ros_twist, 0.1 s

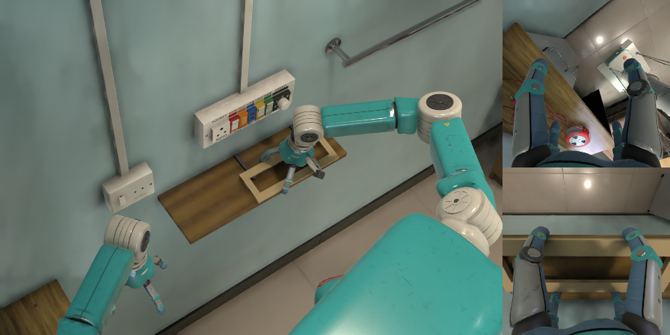R 495 -344 12, 17 -4 -98, 83 55 13, 126, tips 0 -72 123, 70 0 122, 0 70 123, -69 0 123. L 477 175 109, 0 0 -100, 0 -100 0, 126, tips 0 73 123, 73 0 123, 0 -73 123, -73 0 123. Base. Camera -76 517 1431, 37 -45 -81, -73 -68 5

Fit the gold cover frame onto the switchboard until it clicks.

right_twist: {linear: {x: 0.000, y: 0.000, z: 0.000}, angular: {x: 0.00, y: 0.00, z: 0.00}}
right_gripper: {position: 0.109}
right_thumb: {thumb_x: 0.000, thumb_y: 0.000, thumb_z: 0.000}
right_index: {index_x: 0.000, index_y: 0.000, index_z: 0.000}
right_middle: {middle_x: 0.000, middle_y: 0.000, middle_z: 0.000}
right_ring: {ring_x: 0.006, ring_y: -0.010, ring_z: 0.002}
left_twist: {linear: {x: 0.000, y: 0.000, z: 0.000}, angular: {x: 0.00, y: 0.00, z: 0.00}}
left_gripper: {position: 0.126}
left_thumb: {thumb_x: 0.000, thumb_y: 0.000, thumb_z: 0.000}
left_index: {index_x: 0.000, index_y: 0.000, index_z: 0.000}
left_middle: {middle_x: 0.000, middle_y: 0.000, middle_z: 0.000}
left_ring: {ring_x: 0.000, ring_y: 0.000, ring_z: 0.000}
cmd_vel: {linear: {x: 0.000, y: 0.000}, angular: {z: 0.00}}
